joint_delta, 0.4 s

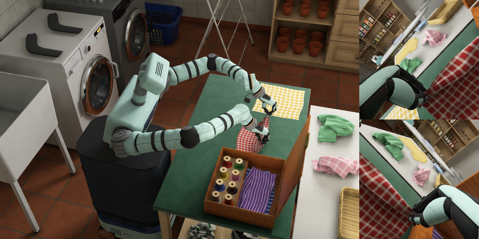R joints 126 26 -96 62 -124 74 -129, 701 50 112, 8 1 -100, 100 -1 8, 0, tips 14 30 105, 19 40 105, 6 41 106. L joints 95 67 -60 88 87 -81 69, 701 249 114, 8 0 -100, -100 0 -8, 0, tips 13 -34 103, 17 -45 105, 4 -43 104. Torso joints 112. Base. Camera 800 -1304 1550, -25 67 -69, 95 30 -5

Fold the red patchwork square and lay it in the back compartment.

R478465502416510472463500t501524490i497485493m499492495 L495465501441475530463500t502485494i500511496m500503498 B500500500
